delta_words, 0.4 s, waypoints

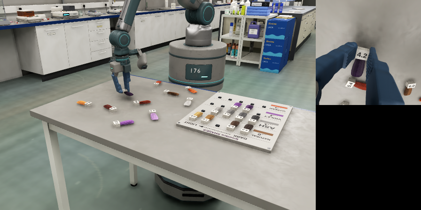R -158 442 1242, 6 100 5, 80 -8 60, 25. Base. Camera 478, 0 39 92, 100 0 0

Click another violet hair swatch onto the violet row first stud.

R right 70 up 29 near 31 ccw 14 close 25 B500500500
